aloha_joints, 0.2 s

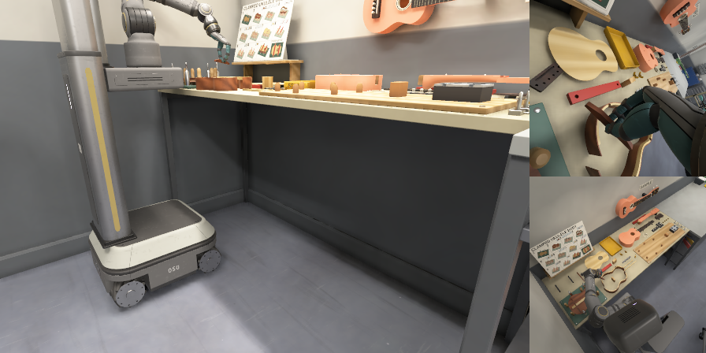R joints -85 50 -88 122 25 50 52, 415 -5 924, -12 5 -99, 38 -92 -9, 4, tips 13 31 105, 18 47 106, 3 47 105. Torso joints 527. Base. Camera -372 -1310 877, 58 75 -32, 79 -62 -1
[-1.484, 0.879, -1.533, 2.121, 0.444, 0.864, 0.911, 0.04, 0.013, 0.031, 0.105, 0.018, 0.047, 0.106, 0.003, 0.047, 0.105, 0.527, 0.000, 0.000, 0.000]

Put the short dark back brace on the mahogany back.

[-1.691, 1.081, -1.529, 2.062, 0.481, 1.059, 1.256, 0.00, 0.014, 0.041, 0.102, 0.017, 0.041, 0.104, 0.003, 0.043, 0.104, 0.527, 0.000, 0.000, 0.000]
